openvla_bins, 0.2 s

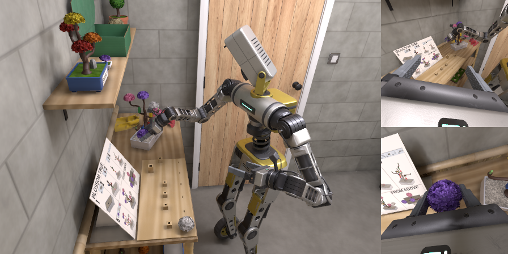R -267 46 1503, -78 56 26, -10 -53 84, 70. L 189 152 1021, -72 -20 66, 69 -5 73, 110. Base. Camera 1034, 3 -86 -51

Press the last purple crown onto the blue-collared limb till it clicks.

114 113 144 127 127 137 140 128 128 128 128 128 128 255 128 128 128
